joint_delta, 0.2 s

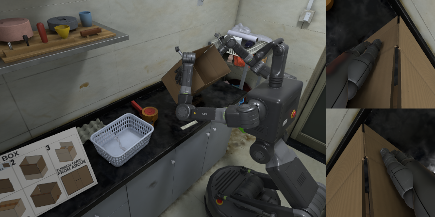R joints 86 39 -43 96 80 -91 133, 589 -127 282, 21 89 -40, 40 -45 -80, 30, tips 55 104 74, 27 144 95, 5 155 98, -18 147 95, -40 124 83. L joints 77 16 -27 96 57 -107 134, 588 43 282, 22 -89 -40, -41 -46 79, 30, tips 56 -103 74, 27 -144 96, 5 -153 101, -17 -145 98, -40 -122 85. Torso joints 180. Base. Camera -244 1065 934, 58 -56 -60, -68 -73 2

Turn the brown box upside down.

R528469491439555439514499t501499501i500497504m500498500r500498502l499502497 L544502474431587472536499t503502501i499501501m499504504r500504504l500500500 B500500500
